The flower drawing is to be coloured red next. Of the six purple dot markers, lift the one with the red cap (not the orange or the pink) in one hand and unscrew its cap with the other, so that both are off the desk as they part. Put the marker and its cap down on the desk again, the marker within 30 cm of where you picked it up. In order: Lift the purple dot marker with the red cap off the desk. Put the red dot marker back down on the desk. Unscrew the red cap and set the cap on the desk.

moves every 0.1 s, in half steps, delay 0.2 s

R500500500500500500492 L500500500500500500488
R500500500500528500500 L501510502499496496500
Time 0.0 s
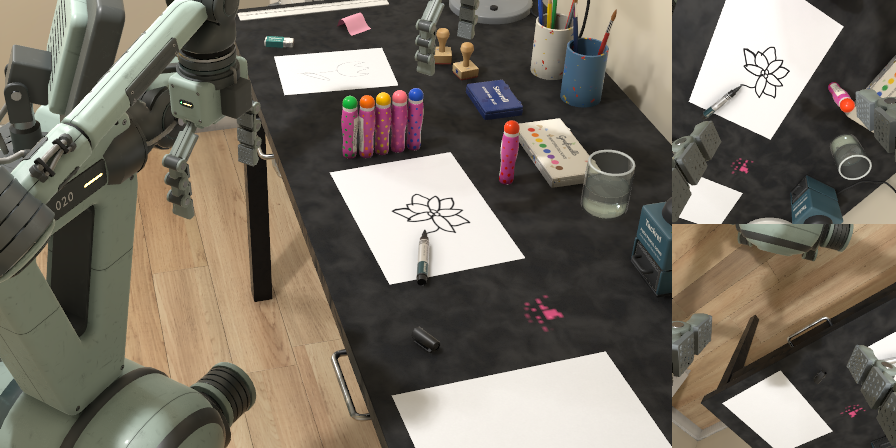C536 R468691520500600500552500585116e426651449 L543694609500600500552500585116e468649647

R500500500500572500484 L504524507497492489477
R500500500500598500500e462462514 L508538515495488482500
R500500500500606500480 L509550517494484473476
R500498500500606500500e459460519 L509554517493480469500
R500498500500606500489 L509552517493480469484
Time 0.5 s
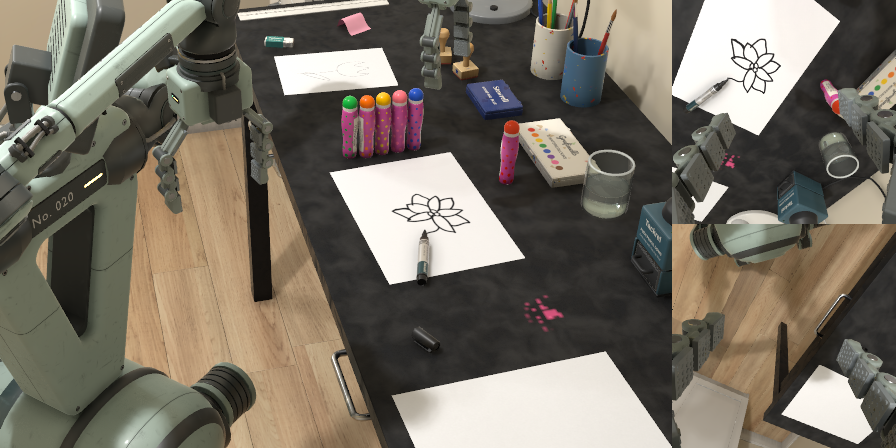C536 R468691520500600500590500544098e422647451 L544700612511599498545497589091e465652652

R500500500500606500500e459462525 L509552517492482470500e448528534
R500500500500606500489 L507550517492482470500
R500500500501606498500e459464533 L506548516493480469500
R500500500499604498489 L506546516493480469500
R500500500500604500500e474478524 L506546516493482469500
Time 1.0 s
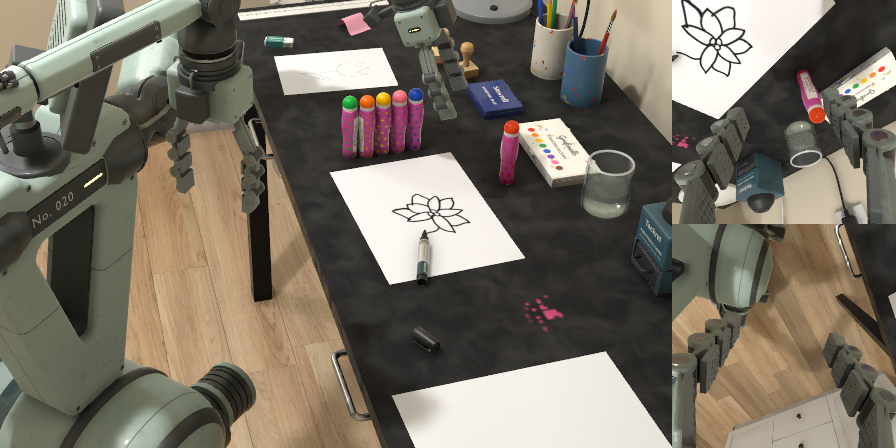C536 R468691520500600500584501446075e411636458 L547715616541591495526493596070e451661664

R500500500500606500489e494494507 L504546514493482469500
R501500498500606500500e503504497 L510542507492480470500
R500500500500606500489e500502500 L523534501494480471500
R500500500500606500500e500500500 L530526497495484474500
R500500500500606500489e497496503 L530518499494488477500
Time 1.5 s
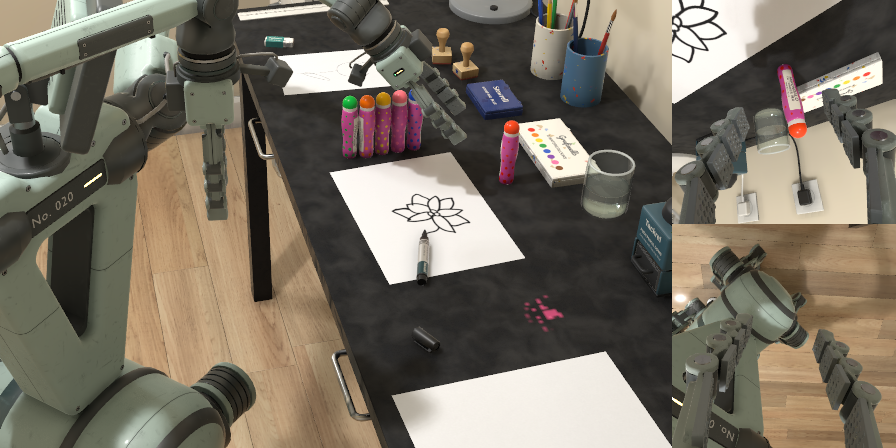C536 R468691520500600500497500400057e405632462 L550728619567574499506496600070e439662665

R500500500500606500500e500500500 L525512501495490482500
R500500500500604500500e502502501 L518510501497494489500
R500500500500578500500e502502499 L510506501500496494500
R500498500500534500500 L504502501
hold
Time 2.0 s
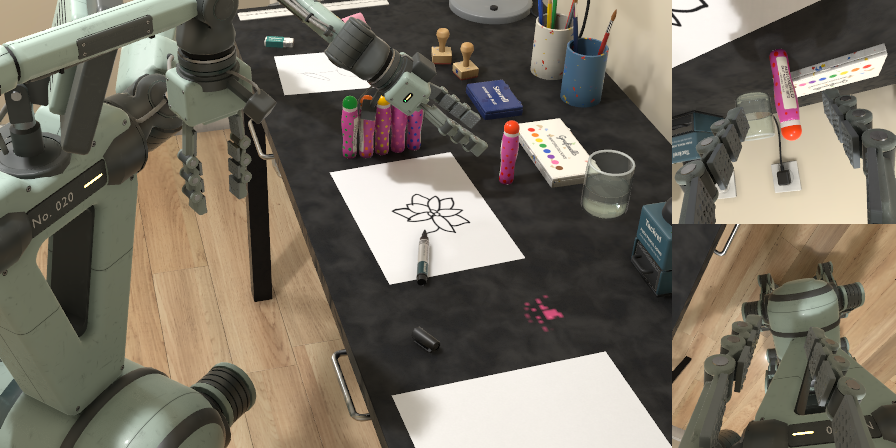C536 R468691520500600500419500441043e405631463 L556732619578562502497500600070e445668668

R500500500500500500500
hold
hold
L510508501
L523520501
L535534502
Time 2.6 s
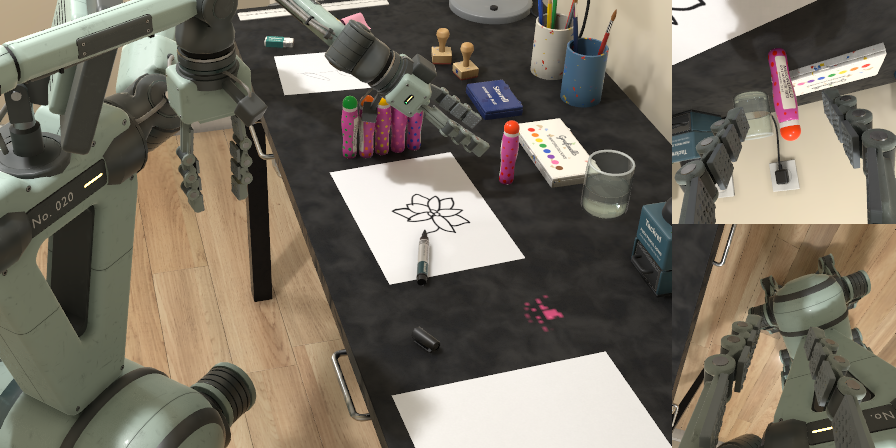C536 R468691520500600500411500454043e405631463 L557732619579561503496500600070e446669669

L543540503500500500486
L543536503
L535530502500500500472
L525520501
L516512501
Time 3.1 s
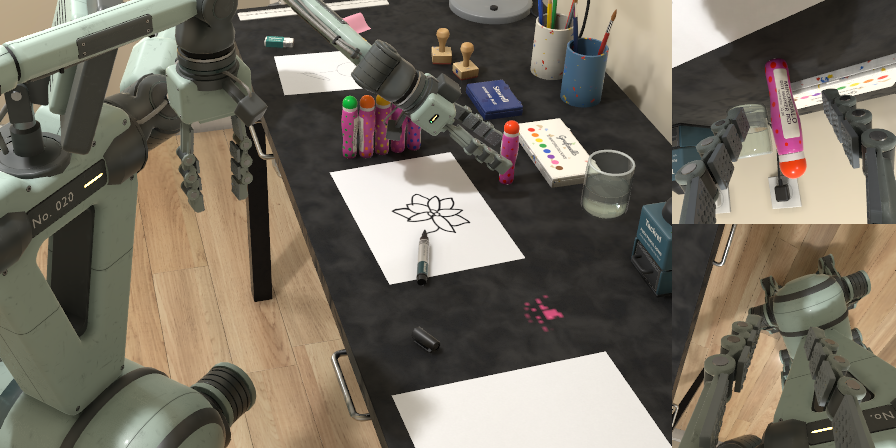C536 R468691520500600500411500454043e405631463 L567742619579562503496500600066e456676670

L508506500
hold
L502500501
L500500500500500500460
L500500500500500500460
L500500500500500500460
hold
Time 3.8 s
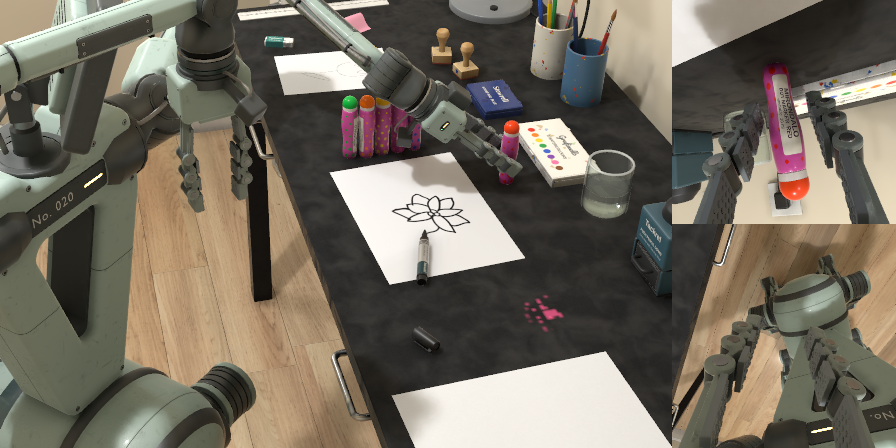C536 R468691520500600500411500454043e405631463 L570744620579562503496500600042e461679670

L500500500500500500462
hold
hold
hold
hold
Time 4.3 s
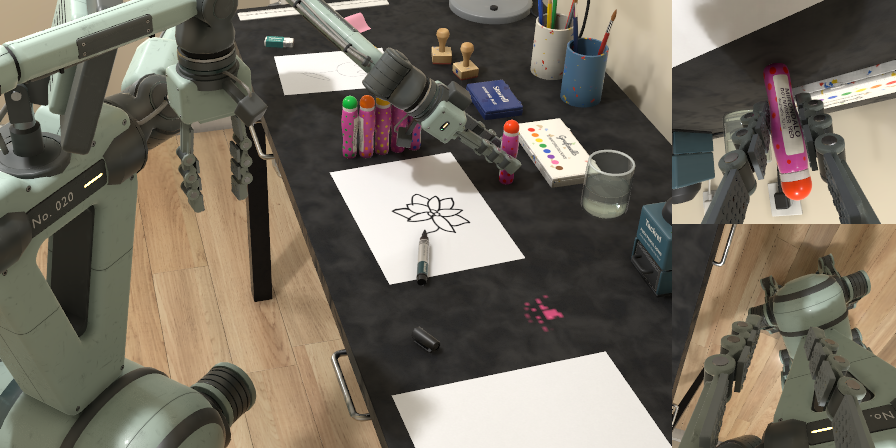C536 R468691520500600500411500454043e405631463 L570744620579562503496500600024e461679670

hold
R520502508502508499500 L499478496500502500500
R542502519506516495500 L497458489502506499500
R563504527511524493500 L495454475511516497500
R578506534514530489500 L494460465518524495500
R585506536514530489500 L492466456518528495500
R585506538516530490500 L492472452518530495500
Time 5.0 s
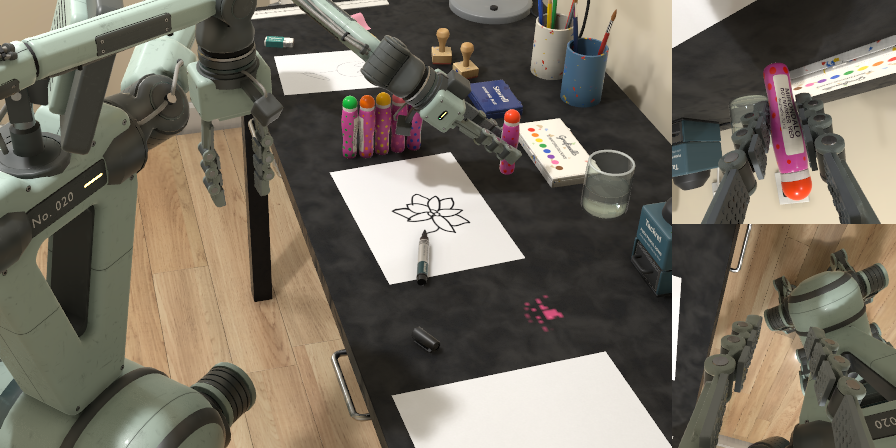C536 R474691523503600503408504462043e410632466 L570738618579561502499498600024e459676669

R585508538517532491500 L489480447519530493500
R585508538517532493500 L488486444519528493500
R585510538517530493500 L490490443518528495500
R582510539519530493500 L490492443520530496500
R582512539519532493500 L488494442518530495500
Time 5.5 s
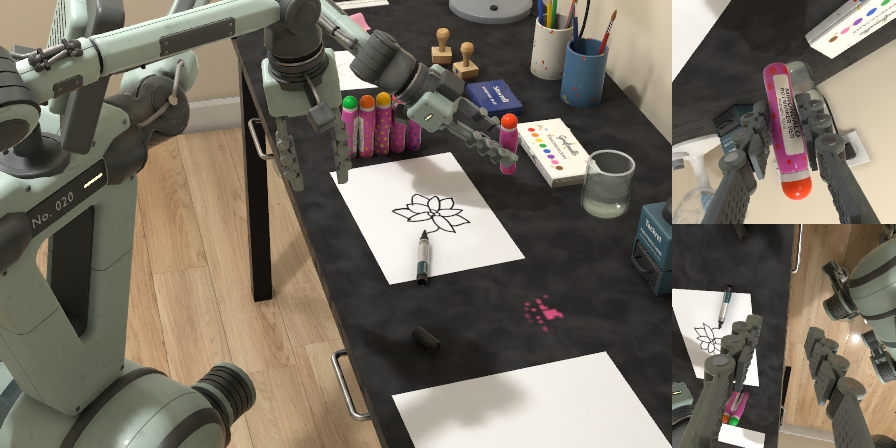C536 R500693534514598516401515495043e422634475 L567730603582557490528477593024e459673668

R584514540519532493500 L488498444518530495500
R584516540521530494500 L488500444519530493500
R582518539522528496500 L488500442519530493500
R580520541522528496500 L488502442518530495500
R579524543522530496500 L489504447518528495500
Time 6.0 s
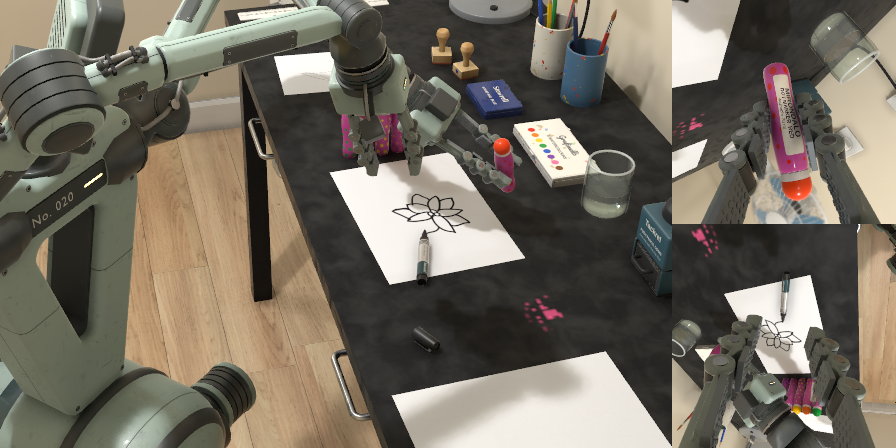C536 R523697545524593527405517526043e435641484 L563729587580556478550458576024e464673666

R577528542523530499500 L491504453516524496500
R573532541523528499500 L493504462511520497500e520498489
R558534536520524498500 L495502475507514498500e511494493
R539532529515518498500 L496500484505508497500e507496496
R525526520513512500500 L497500491502504499500e506500495
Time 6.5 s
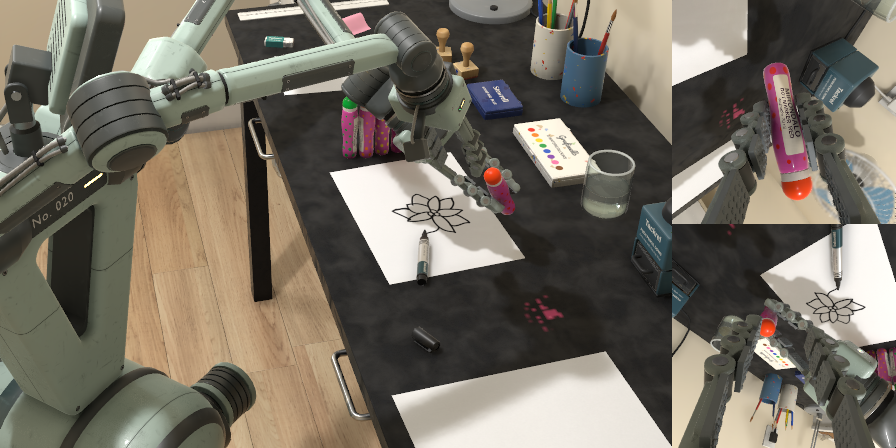C536 R544704556534586538416509554043e448652493 L560730573576557468564445554024e472674663

R515520511509508498500 L499500498
R507510506
hold
hold
hold
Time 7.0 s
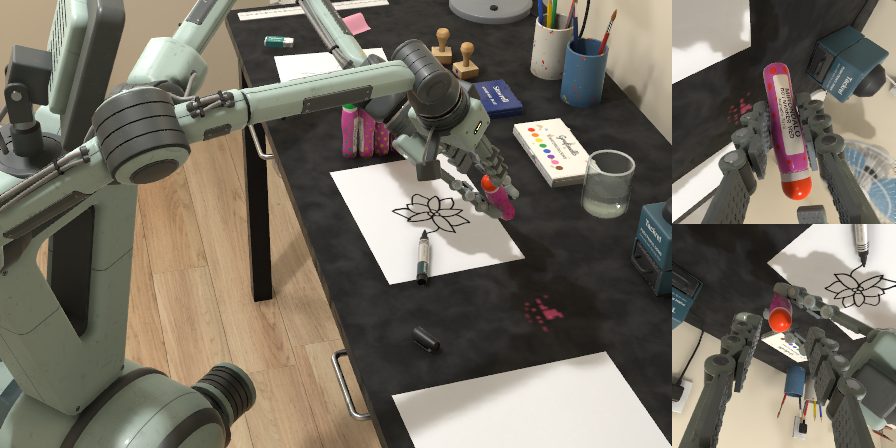C536 R551710561538582542422504563043e452657495 L560730571575557467565443550024e473673663

R508508502503498503497
R515518507505496506495
R516526509505496506500
R512524510503496503495
R508516509501498502500
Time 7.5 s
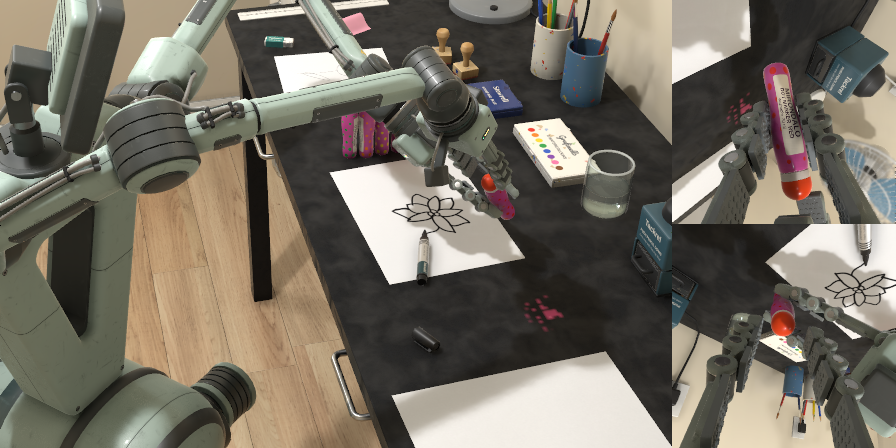C536 R553713562535582545421500561038e455661496 L560730571575557467565444550024e472673663

R505510506
hold
R502502501
hold
R500500500500500500465
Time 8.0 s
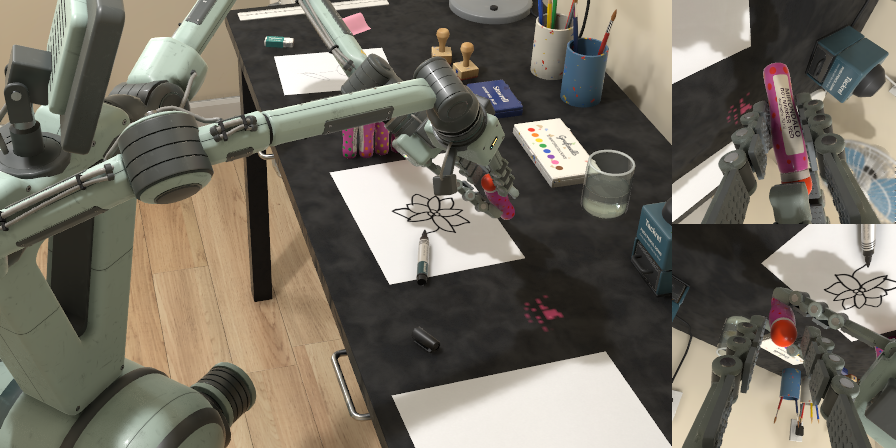C536 R555716563533582546420498560036e458666498 L560730571575557467565443550024e472673663

hold
hold
hold
hold
hold
hold
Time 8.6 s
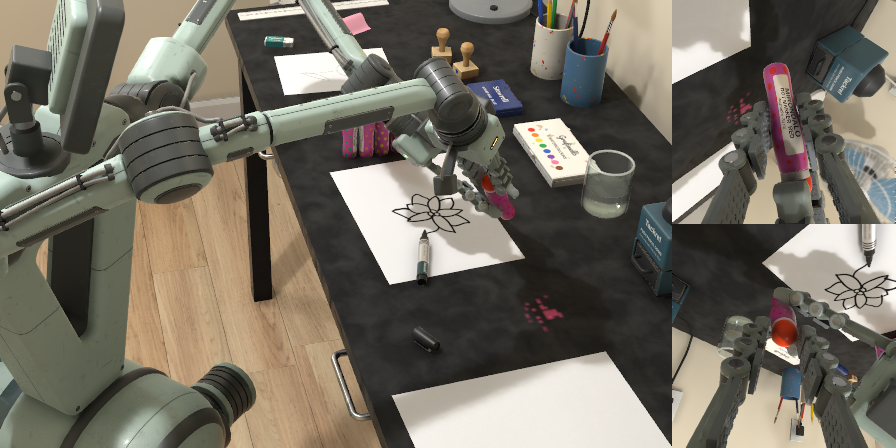C536 R555716563534582546420499560023e458666498 L560730571575557467565443550024e473673663

hold
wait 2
R499500502490492491500
R499500502481480480500
R498500501472454469500
R499500498466430460500
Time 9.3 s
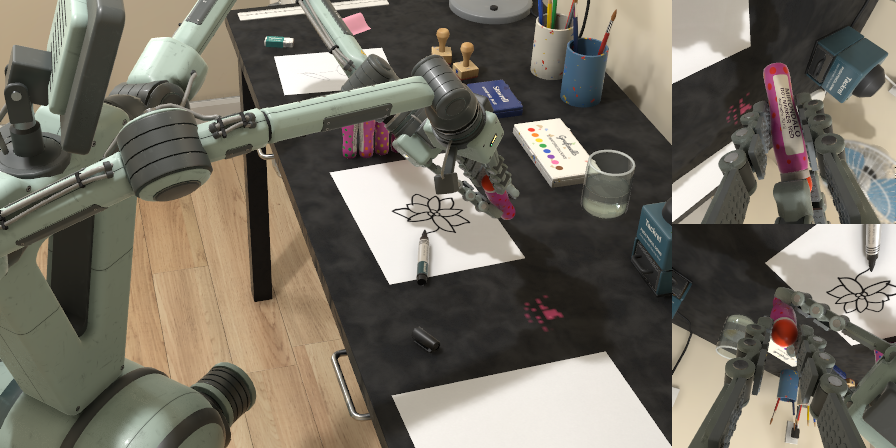C536 R555716564536583544418505557022e457665499 L560730571575557467565443551024e473673663

R501500498465418458500
R502500501463416457500
R502500501463418457500
R501498498463418457500
R501498498463416455500
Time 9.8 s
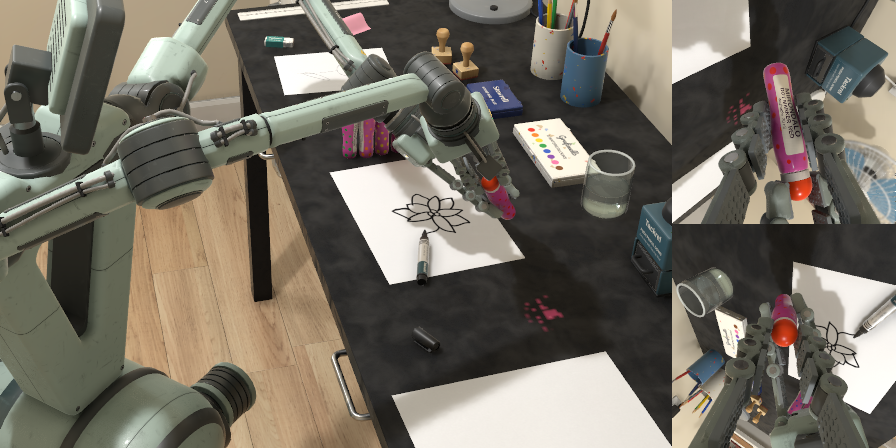C536 R554716564537583542410543493022e458666496 L560730571575557467565443550024e473673663

R502500499465416456500
R502500501465416458500
R502498501463418457500
R502498501463418455500
R502498501465416458500
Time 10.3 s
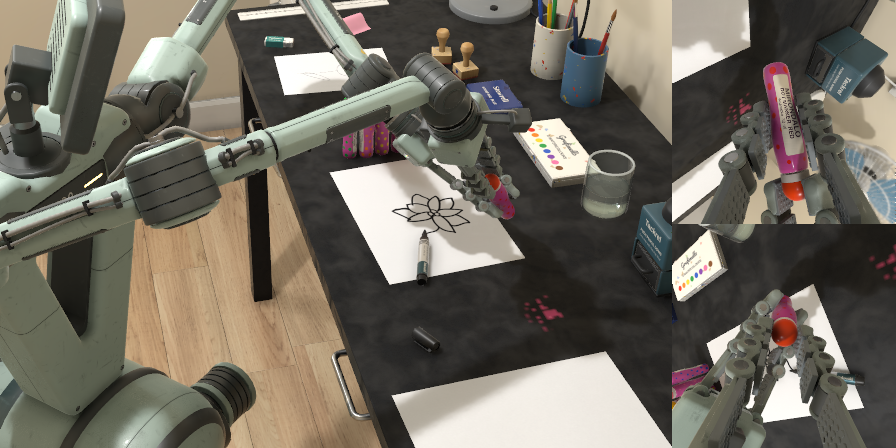C536 R554716563537583542469553421022e460670493 L560730571575557467565444551024e473673663

R502498501465416458500
R501498502463416457500
R499498502463416455500
R499498502463416457500
R501498502465418458500
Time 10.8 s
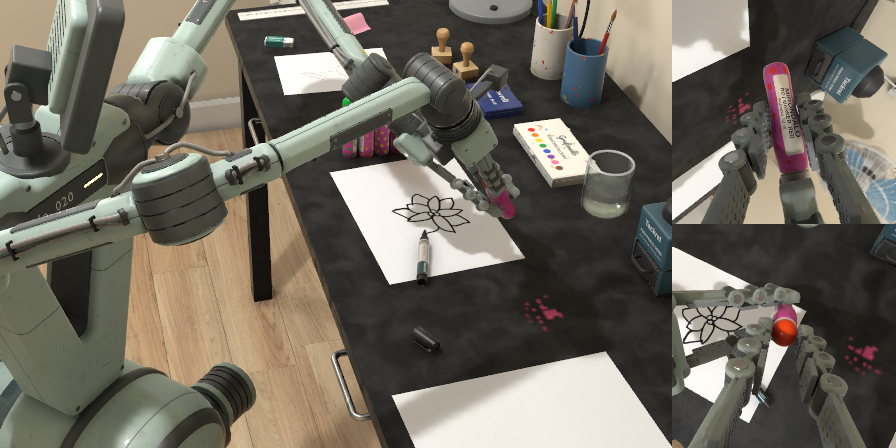C536 R554716563537583541562511422022e461674491 L560730571575557467565444551024e472673663

R501498504465416458500
R499498504463416457500
R499498504465416458500
R499498504465416458500
R499498504465416458500
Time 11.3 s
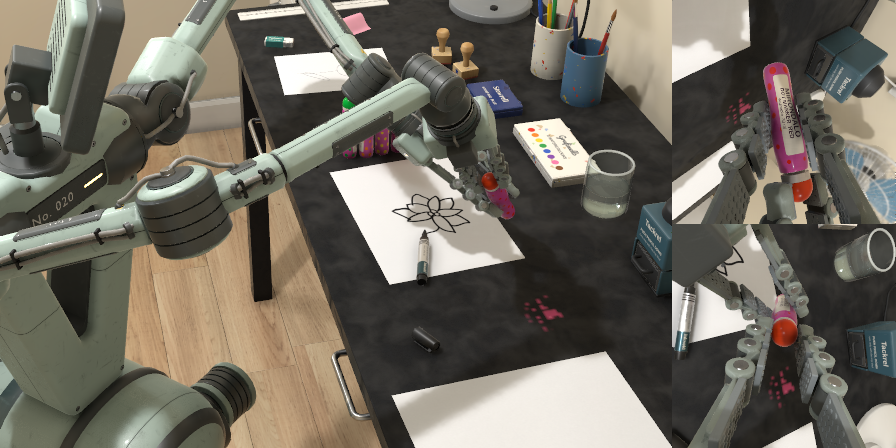C536 R555716563538583541593465486022e462677490 L560730571575557467565444551024e472673663

R499498504463416457500
R499500504463416457500
R499500504463416457500
R499500504464416460500
R499500502467424463500
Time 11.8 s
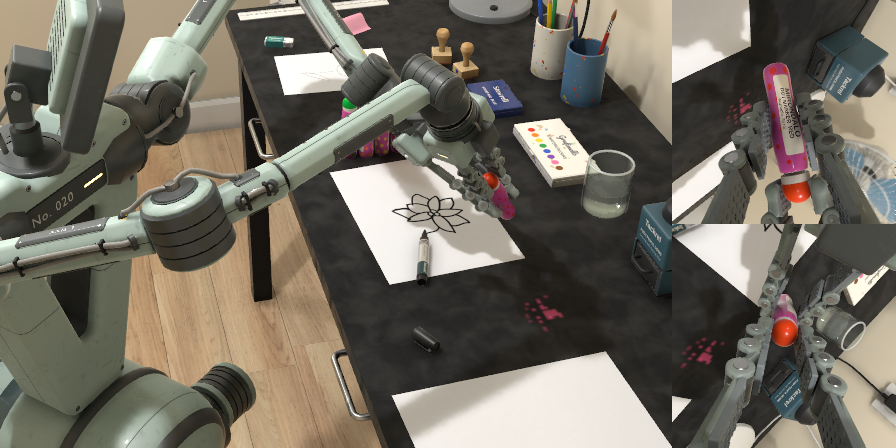C536 R555716563538583541550444566022e463680489 L560730571575557467565444551024e472673663

R499500502472436467500
R496494499478452475500
R495490496484466483500e499490498
R497494497492482491500
hold
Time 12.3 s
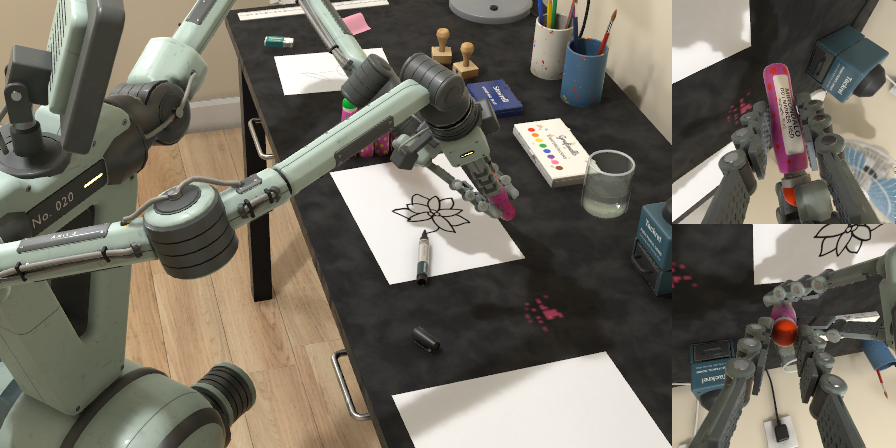C536 R554715563538583542477465591022e464682488 L560730571575557467565444550024e472673663

R500500500500500500500
R500500500
R499496498 L500500500
R491480489 L503506503
R481464480 L507512506
R470468476 L513506512494500505500
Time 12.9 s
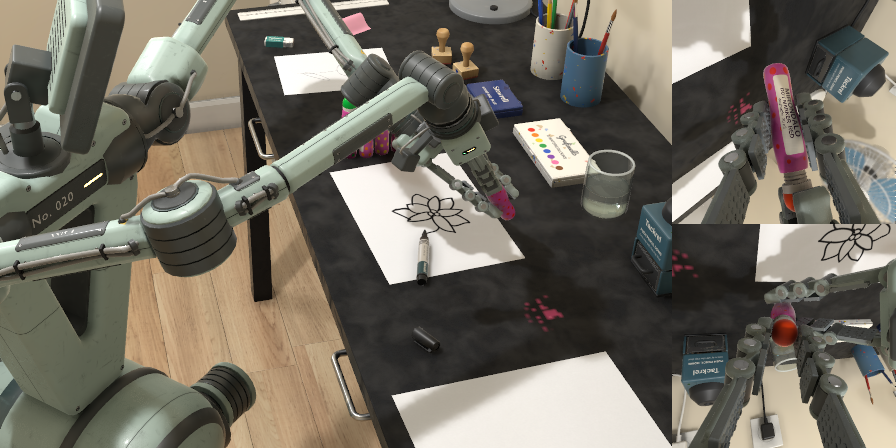C536 R554714563538583542472467590022e463681488 L560730571575557467565443550024e473673663

R458484475497500503500 L522498517488500513500
R436508468488500511500 L533494522482500520500
R419528463479500521500 L541496529477500522500
R415546464474498525500 L546500535473500521500e501508502
R418560467471498527500 L545508532473498521500e515570527
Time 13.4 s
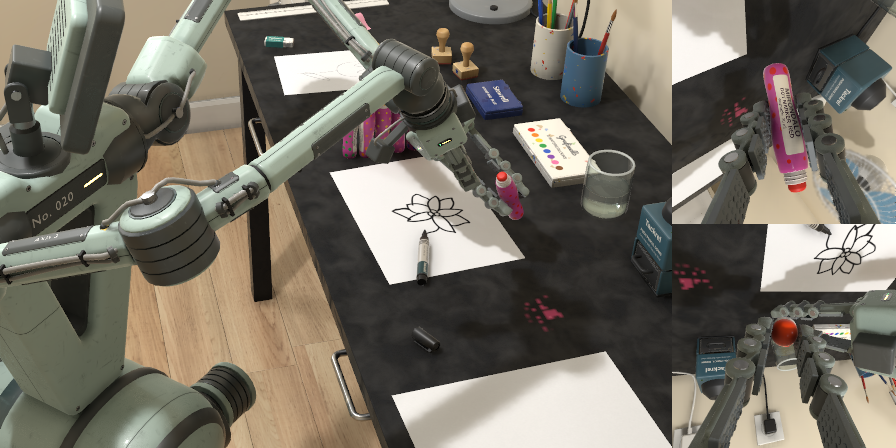C536 R543709556536585539473470591022e459676477 L565731575570561462570454555024e471669661

R428572474470500529500 L538528526474500524500e522592532
R438580477470500529500 L528540519475500522500
R449590481471500527500 L517540512478500518500
R461594484472500525500 L509534505483500514500
R476582491480500517500e516522530 L504528501491500510500
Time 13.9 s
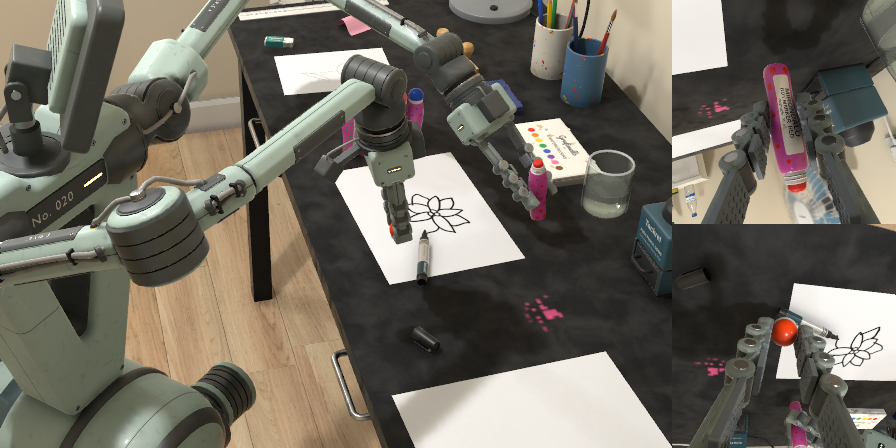C536 R522726548513598515478488597022e458674475 L576736583556563446577486562024e474684666

R489566495489500509500e510520516 L502524501494500507500
R495550496e507518504 L499516502
R498536499 L499512502
R498522501
R500512500
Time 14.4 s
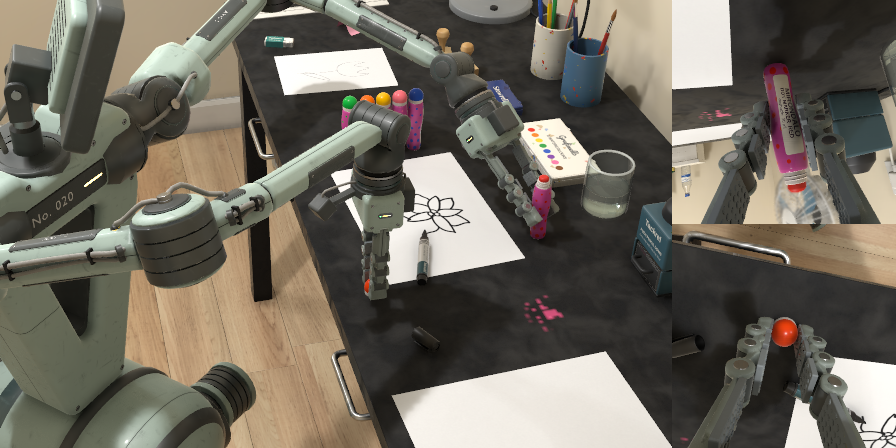C536 R516747545500600499478501598022e462680480 L578743584550561439578498563024e477691667

R501506498
hold
hold
R500500500500500500514 L500500500500500500522
hold
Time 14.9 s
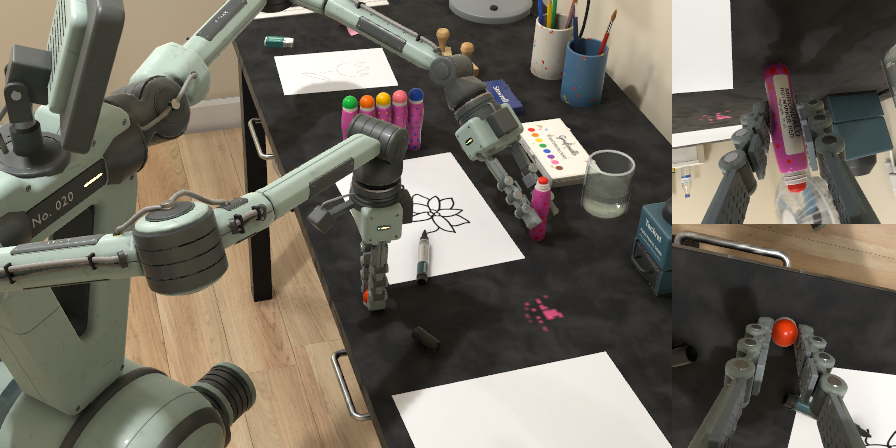C536 R516750545500600499478500598022e462682480 L577744584551562440578498563024e477691667

hold
hold
hold
hold
hold
hold
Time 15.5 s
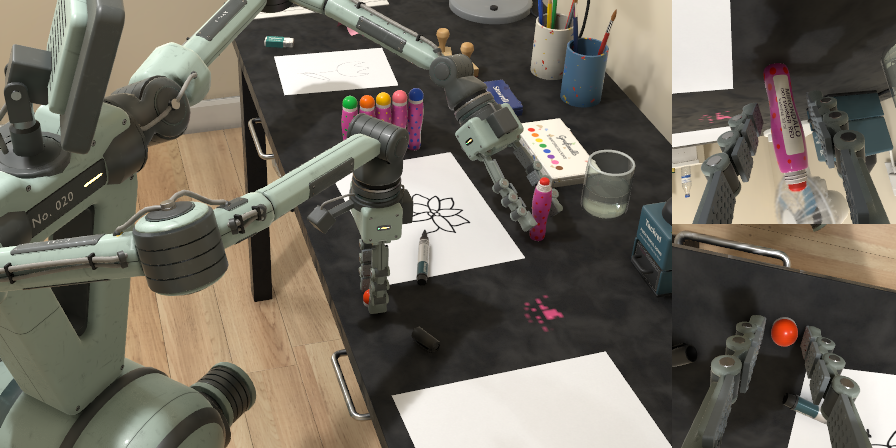C536 R516750545500600499478500598036e462682480 L577744584551562440578498563046e477691667

R500496500500500500508 L499498502500500500514
R499480502 L490486512
R500460500500500500517 L480472525
R500440500 L470454537
R500428500500500500525 L465446540
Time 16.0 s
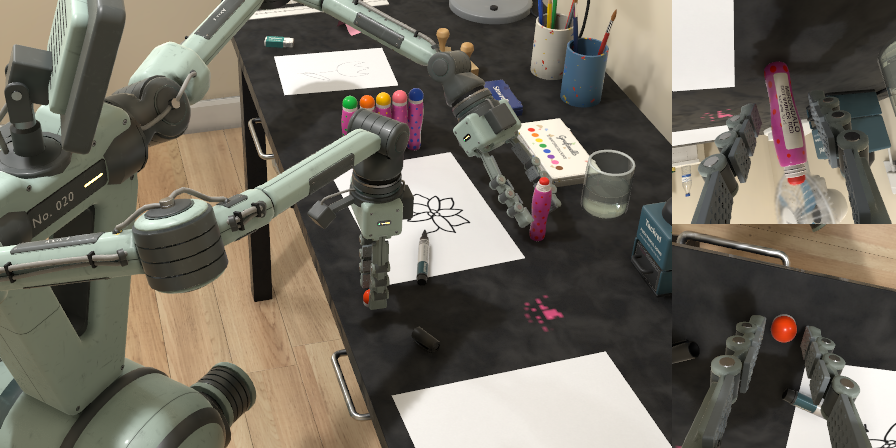C536 R516748545500600499478500598036e462681480 L576742585551562440578498563050e475690667

R500424500 L464440542
R500426500500500500515 L466440538
R499438502 L474446532
R500452500 L480458523
R500474500 L490478514
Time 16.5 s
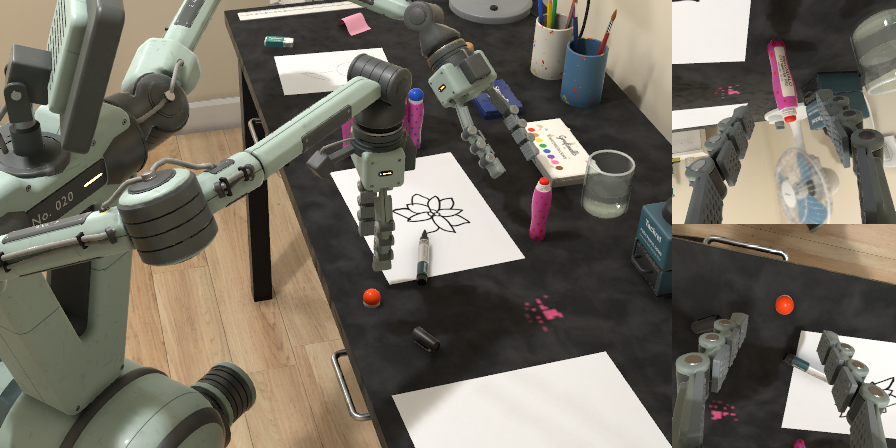C536 R516728545500600500478500598070e459673482 L567727596551561440577498563060e461681670

hold
hold
hold
hold
hold
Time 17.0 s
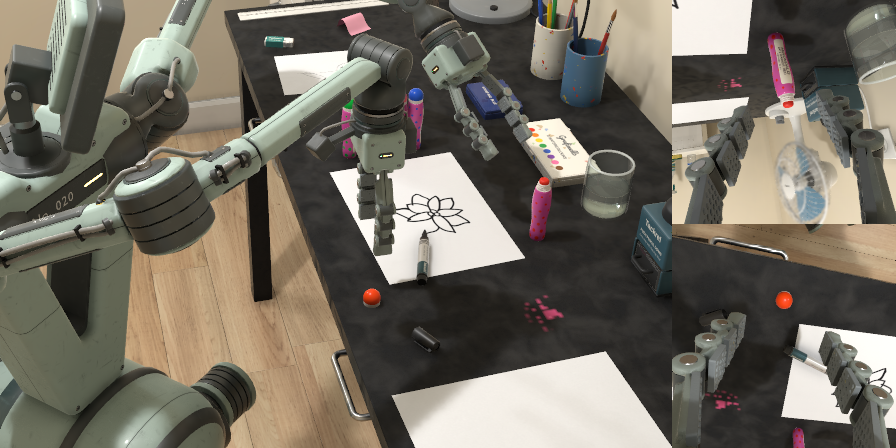C536 R516723545500600500478500598071e459670483 L565723599551562440578498563060e457679671

hold
hold
hold
hold
hold
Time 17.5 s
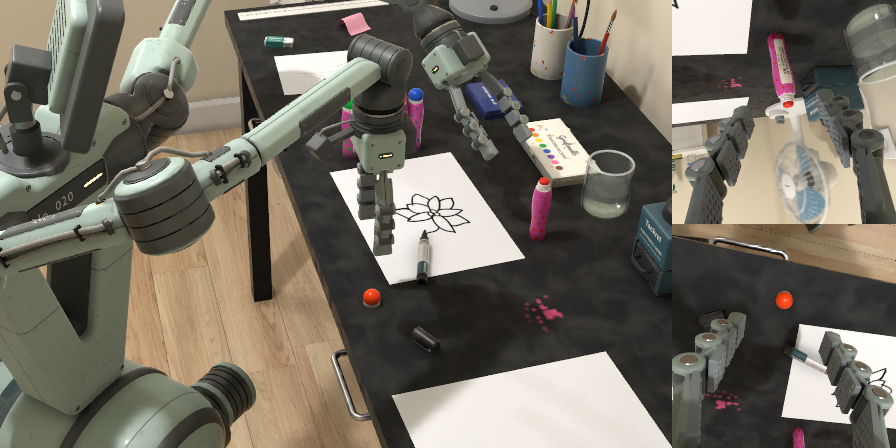C536 R516723545500600500478500598071e459671483 L565723599551562440578498563060e457679671

hold
hold
hold
hold
hold
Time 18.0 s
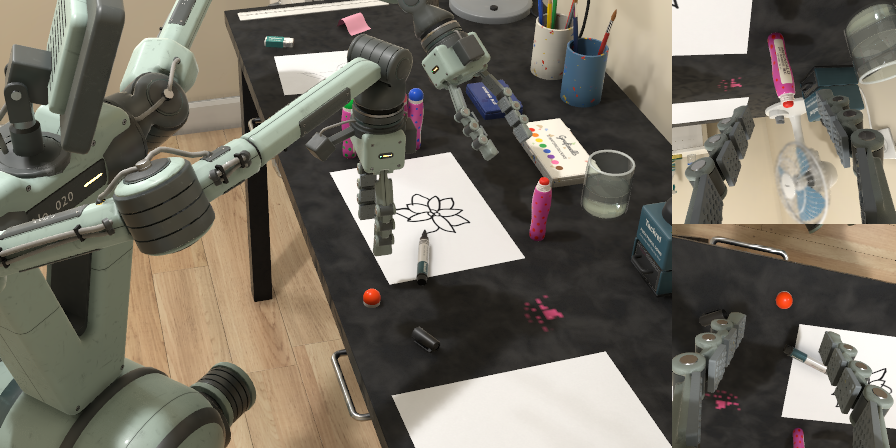C536 R516723545500600500478500598071e459671483 L565723599551562440578498563060e457679671

done
